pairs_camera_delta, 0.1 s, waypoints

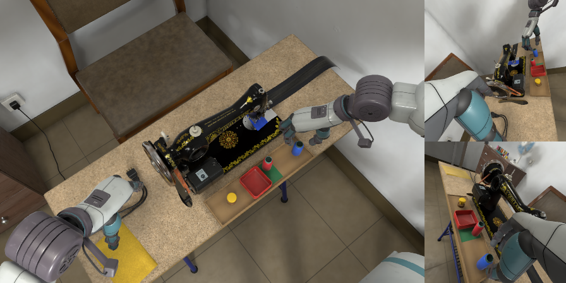R 259 -6 1018, 4 41 91, -98 -17 12, 40, tips 21 28 153, 34 88 155, 9 89 154. L -190 157 784, 4 41 91, -31 87 -38, 83, tips 22 14 152, 22 -126 154, 8 -54 93. Base. Camera 1800, -3 -41 -91

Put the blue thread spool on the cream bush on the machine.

R: position x=-1 y=+4 z=+8 rotation rx=+0.1 ry=+0.0 rz=+0.0 grip=-1 thumb thumb_x=+0 thumb_y=+0 thumb_z=+0 index index_x=+0 index_y=-1 index_z=+0 middle middle_x=+0 middle_y=+0 middle_z=+0 | L: position x=+0 y=+0 z=+1 grip=+1 thumb thumb_x=+0 thumb_y=+0 thumb_z=+0 index index_x=+0 index_y=-4 index_z=-2 middle middle_x=+0 middle_y=+0 middle_z=+1 | base forward=+0 left=+0 turn_left=+0.0
